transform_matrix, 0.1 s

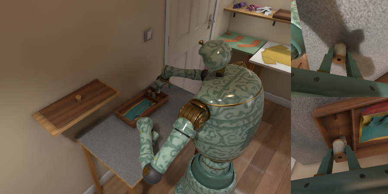R 582 -133 103, 38 0 -93, 0 100 0, 29. L 325 229 34, -2 -32 -95, 100 0 -2, 29. Base. Camera -253 897 1106, 53 -56 -63, -74 -67 -3
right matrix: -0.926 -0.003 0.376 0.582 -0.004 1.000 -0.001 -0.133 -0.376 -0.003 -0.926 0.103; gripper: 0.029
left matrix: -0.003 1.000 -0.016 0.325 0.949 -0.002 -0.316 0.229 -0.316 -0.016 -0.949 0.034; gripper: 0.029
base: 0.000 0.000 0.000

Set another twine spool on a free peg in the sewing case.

right matrix: -0.927 -0.004 0.376 0.579 -0.004 1.000 0.000 -0.127 -0.376 -0.002 -0.927 0.099; gripper: 0.023
left matrix: -0.003 1.000 -0.017 0.325 0.949 -0.002 -0.316 0.229 -0.316 -0.017 -0.949 0.034; gripper: 0.024
